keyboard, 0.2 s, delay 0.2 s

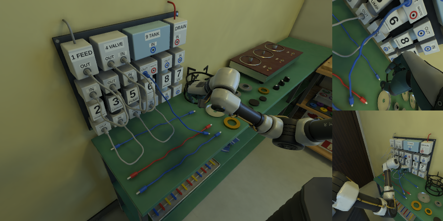R 136 499 601, 14 96 25, -73 -7 68, 13, tips 15 28 124, 15 66 125, 7 44 75, -10 40 66, -22 39 60. Base. Camera 1481, 1 67 74, 100 -1 0

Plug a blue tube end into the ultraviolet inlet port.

> d25 f29 s6 k2 e14 j1
